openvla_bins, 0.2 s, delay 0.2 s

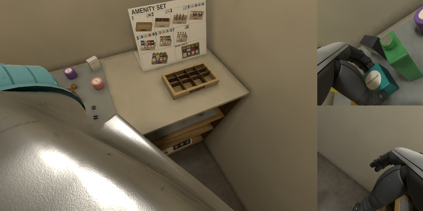R 305 563 519, 0 53 85, 93 -31 19, 96, tips 15 -12 123, 21 106 124, 4 106 125. L -575 -70 651, 0 53 85, 66 64 -40, 51, tips 15 -13 124, 24 -79 125, 7 -79 125. Base. Head 40 58. Camera 1419, 0 -53 -85

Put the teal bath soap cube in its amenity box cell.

128 128 128 128 128 128 255 128 128 128 128 128 128 128 128 128 128 128 128 128 128 128 87 129 122 127 128 132 128 128 132 127 128 128 128 128 128
